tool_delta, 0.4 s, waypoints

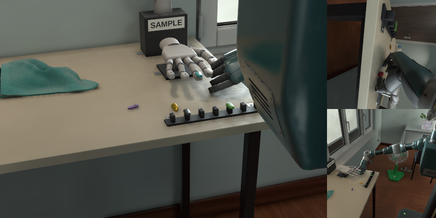R 122 532 1151, -64 63 44, -58 -1 -82, 20, tips 16 22 106, 17 71 108, 6 43 74, -10 40 65, -22 39 60. Base. Camera 534, -1 46 89, 100 2 0

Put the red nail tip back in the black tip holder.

R499496502492499494501t502500500i500499500m500500500r500501502l500500500 B500500501
